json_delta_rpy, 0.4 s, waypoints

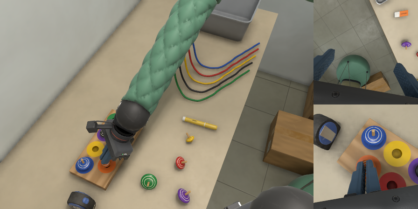R 946 -412 67, 50 0 -86, 0 -100 0, 4. L 779 -19 303, 0 0 -100, 0 -100 0, 110. Camera 941 -3 849, -22 -55 -81, -92 39 -1

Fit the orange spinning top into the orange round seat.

{"right": {"position": {"x": 0.3, "y": -0.1, "z": -15.0}, "rotation": {"roll": -0.1, "pitch": 0.0, "yaw": 0.0}, "grip": 0.00}, "left": {"position": {"x": 0.4, "y": -0.6, "z": -0.3}, "rotation": {"roll": 0.0, "pitch": 0.1, "yaw": -0.1}}}
